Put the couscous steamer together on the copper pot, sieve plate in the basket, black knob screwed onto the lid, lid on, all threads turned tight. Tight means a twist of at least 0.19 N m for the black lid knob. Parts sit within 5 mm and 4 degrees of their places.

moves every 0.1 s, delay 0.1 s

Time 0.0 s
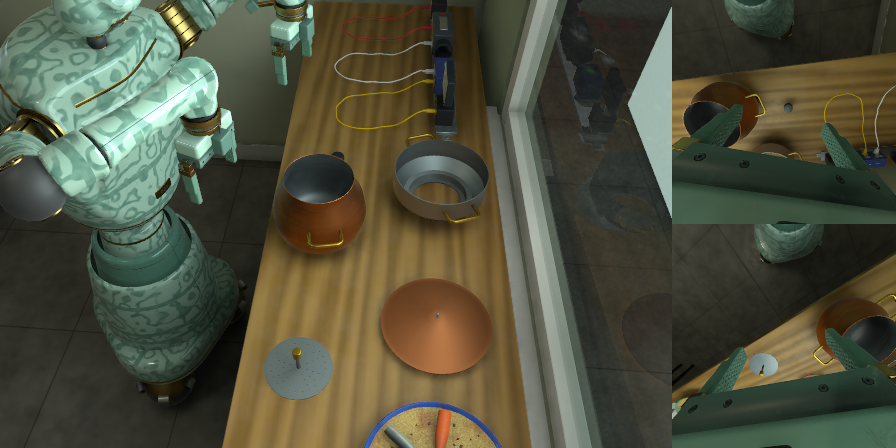C548 R442695451499600500541500591110e393647399 L476693538499600500541500591110e466655607

hold
R499497500 L499497500
R499492501e498493501 L498492501e496489501
R498485501e496485503 L498485501e493480502
R498478501500500499500e495479504 L498478501500500499500e492475501
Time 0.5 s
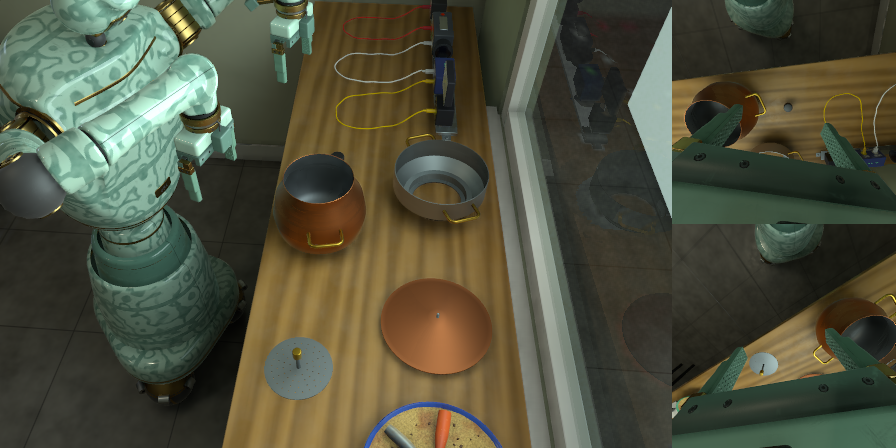C548 R443693451499600500541500591110e393646400 L476690538499600500541500591110e465653607

R498475500e494477505 L498474501e492472500
R499474500e495476506 L500474500e492472500
R500478500e496478505 L500478500e493476500
R500480500e496479505 L500480500e494478500
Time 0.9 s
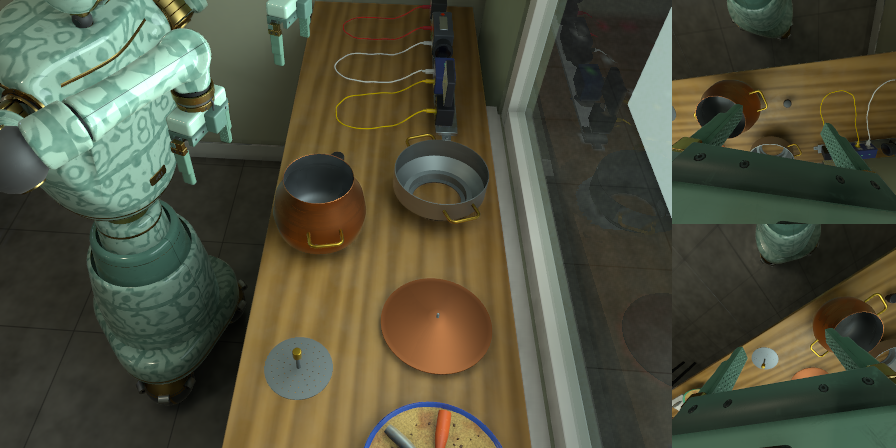C548 R442682451500600500541500591110e390636402 L476680538500600500541500591110e462641607

R500481500e497481504 L499481500e495479500
R499481500e497481504 L499481500e495479500
R499482500e497481504 L500482500e495480500
R500483500e498482504 L500483500e496481500
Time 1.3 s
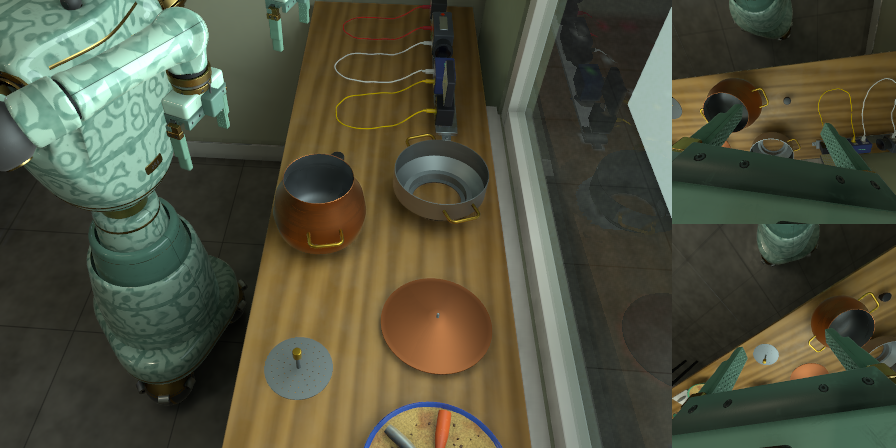C548 R442673451500600500541500591110e388627404 L476671538500600500541500591110e459631607

R500482500e498482504 L500483500e496480500
R500482500e498481504 L500482500e496480500
R500482500e498481504 L500481500e496480500
R500482500e498481504 L500481500e496479500
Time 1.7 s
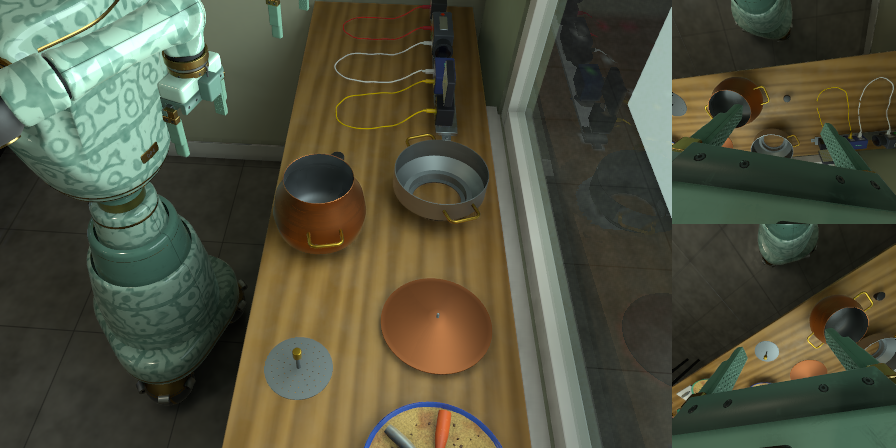C548 R442666451500600500541500591110e387619405 L476663538500600500541500591110e458622606

R500483500e498481503 L500482500e496479500
R500485500e499482503 L500485500e497480500
R500490500e500487502 L500491500e498485500
R500497500500500501500 Le499492500
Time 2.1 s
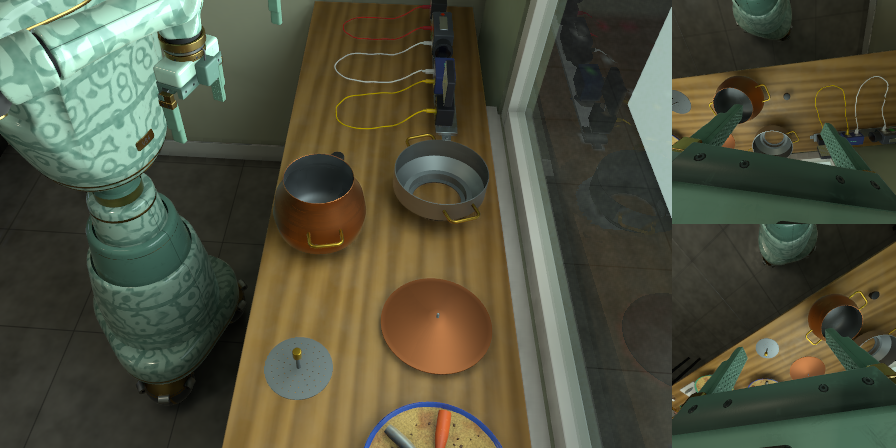C548 R442659451500600500541500591110e386611406 L476656538500600500541500591110e456613606

hold
hold
L500499500
R499498500
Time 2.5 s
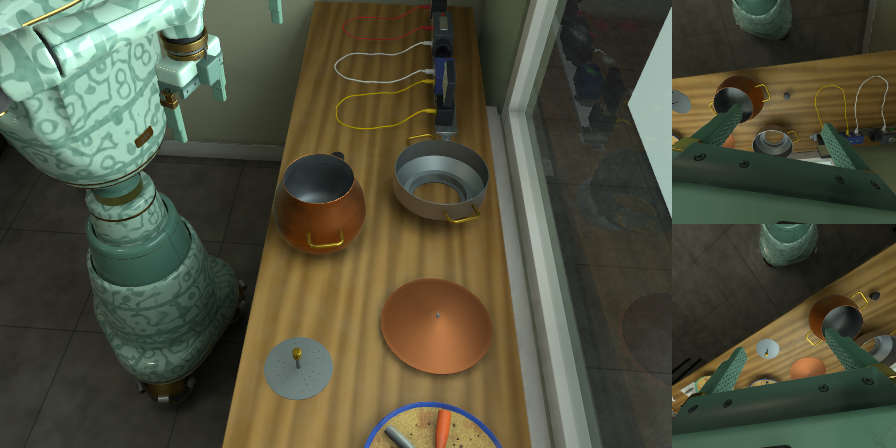C548 R443659451499600500541500591110e386609407 L476657538500600500541500591110e456611606

hold
B503499501
L499499500500500501500 B508498502
B514497502
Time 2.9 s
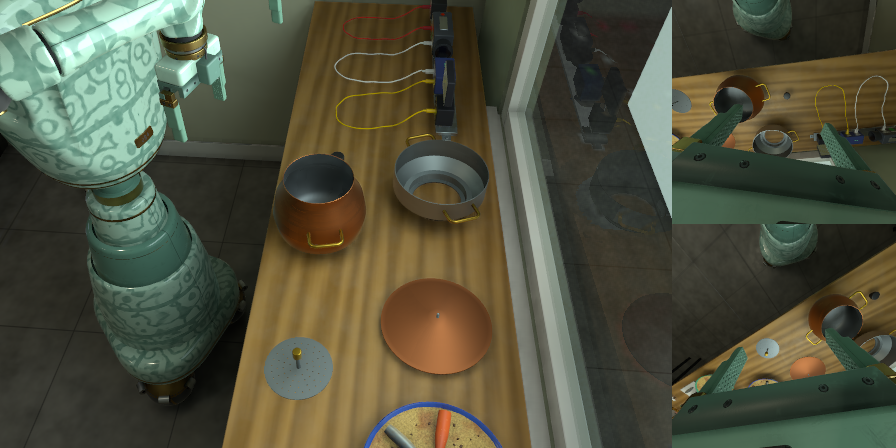C548 R443658451499600500541500591110e387609406 L477656538500600500541500591110e456611606

B518496503
B521495504
B523495504
B524495504
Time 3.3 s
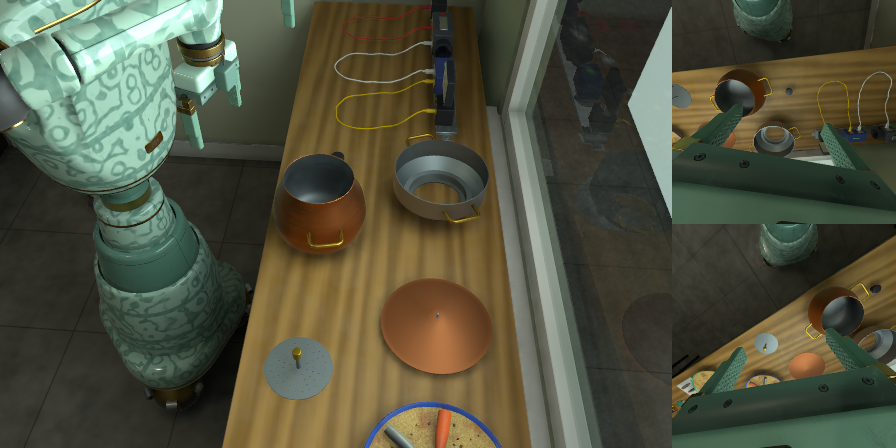C548 R451659446499600500540500592110e394609402 L484656533499600500540500592110e461611602

B524495504
B523495504
B522495504
B519496504
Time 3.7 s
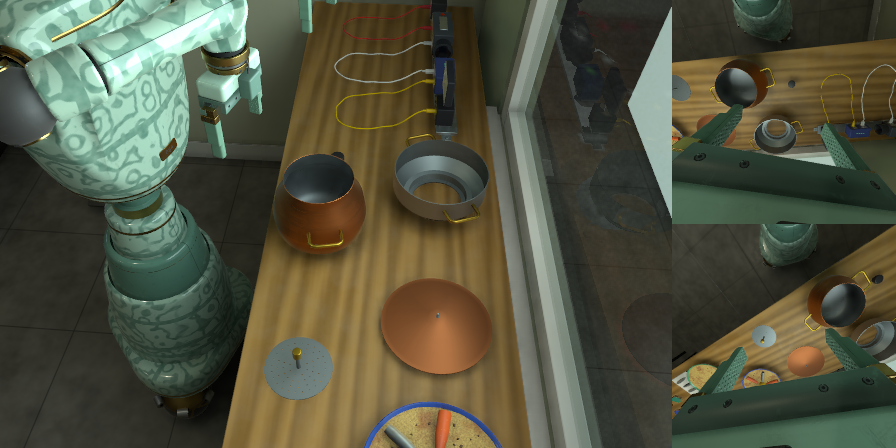C548 R461659441499600500539500592110e404609396 L492656529499600500539500592110e469611597

B514497503
B509498502
B505499501
hold
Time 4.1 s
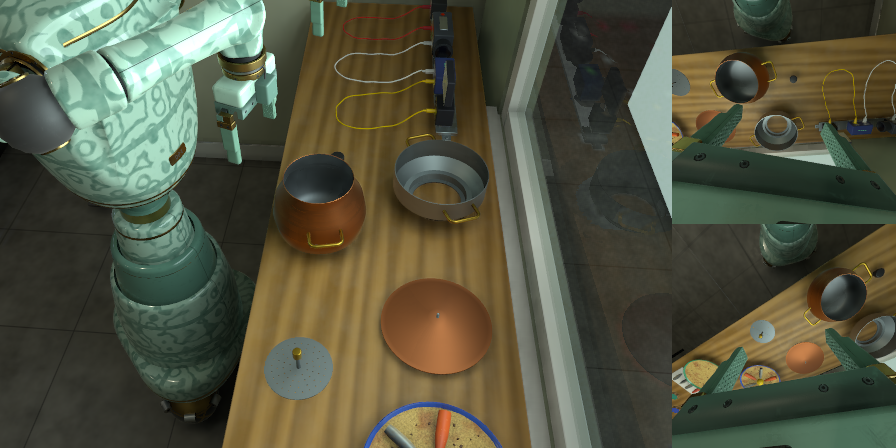C548 R466659439499600500538500592110e411609393 L497656526499600500538500592110e474611594

hold
R500504498500500500460 L502505499500501500460
R501511494500501500460 L505512497500503500460
R504521487500502500461 L511522494500507500460
